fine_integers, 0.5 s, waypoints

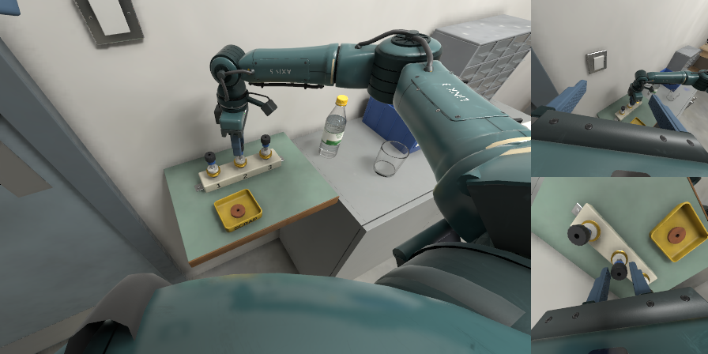R 543 -184 108, 1 0 -100, -85 53 -1, 34. L 435 90 476, 67 -67 -33, -73 -68 -10, 110. Base. Head -27 49. Camera 99 -36 513, 58 -30 -75, -46 -89 0
54328,-18398,10783,-15136,27417,-140,3443,43515,9048,47604,20658,-9871,15299,11000,0,0,0,-4744,8537

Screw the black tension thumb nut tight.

54326,-18409,10781,-20138,23967,-117,3443,43512,9050,47614,20655,-9871,15301,11000,7,-4,0,-4740,8535
